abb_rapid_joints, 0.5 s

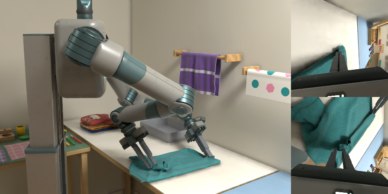R joints 63 -14 -132 114 43 -109 78, 327 33 40, 54 -24 -81, 74 -33 59, 22. L joints 23 36 -43 89 72 -44 48, 626 149 27, 37 -65 -67, 33 -58 75, 2. Torso joints 819. Base. Camera 193 -1339 631, 8 98 -20, 100 -8 1
T_ROB_R: MoveAbsJ [62.8,-13.8,-131.7,113.6,42.7,-108.6,77.7], vmax, fine, tool0;
T_ROB_R: g_MoveTo 22.5;
T_ROB_L: MoveAbsJ [23.3,36.2,-42.5,89.1,71.5,-44.0,48.3], vmax, fine, tool0;
T_ROB_L: g_MoveTo 2.4;
Set_torso [819.4];
Set_base [0.0,0.0,0.0];

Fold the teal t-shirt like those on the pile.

T_ROB_R: MoveAbsJ [62.5,-15.0,-128.2,116.3,45.5,-112.6,80.0], vmax, fine, tool0;
T_ROB_R: g_MoveTo 28.6;
T_ROB_L: MoveAbsJ [23.3,36.2,-42.5,89.1,71.6,-43.9,48.2], vmax, fine, tool0;
T_ROB_L: g_MoveTo 0.0;
